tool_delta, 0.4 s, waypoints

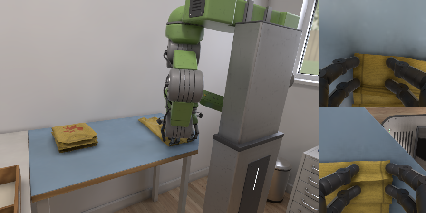R 191 465 1056, -2 100 -1, 54 0 -84, 37, tips 18 -27 146, 18 27 147, -18 26 146, -18 -27 146. L 87 464 995, 2 100 1, -54 0 84, 38, tips 18 26 147, 18 -27 146, -18 -27 146, -18 27 147. Base. Camera 1282, 2 27 96, 100 -7 0

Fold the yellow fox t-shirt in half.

R501501503500500500463t500532486i500455478m500456478r500544478 L501499503500500500474t500484496i500519495m500520494r500479494 B500500500
